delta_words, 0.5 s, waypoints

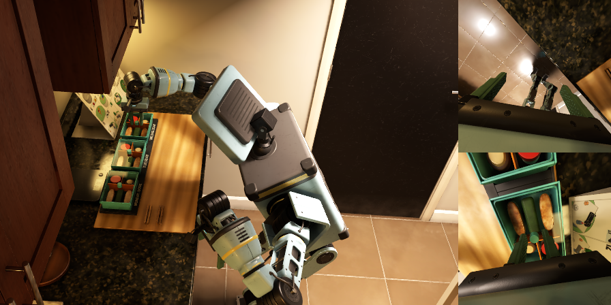R -325 1372 1675, 0 100 0, -100 0 4, 30. L 17 1238 906, 0 100 0, -51 0 86, 110. Base. Camera 1446, 4 67 74, 100 -6 0

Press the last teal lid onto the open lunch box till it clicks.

R right 32 up 64 near 1 tipaway 0 open 26 L right 0 B500500500
